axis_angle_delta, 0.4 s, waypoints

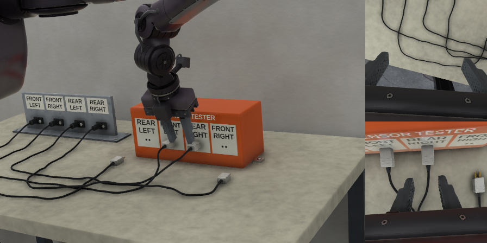R 510 -234 89, 34 -7 -94, -18 -98 0, 36. L 513 223 304, 0 0 -100, 0 -100 0, 110. Camera -714 -680 496, 91 32 -27, 31 -95 -10

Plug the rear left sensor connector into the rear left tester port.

right position: -6.1 -9.2 -1.2; rotation: 0.04 0.06 1.00 3.4
left position: 0.0 -0.1 0.0; rotation: 0.50 -0.85 0.17 0.1
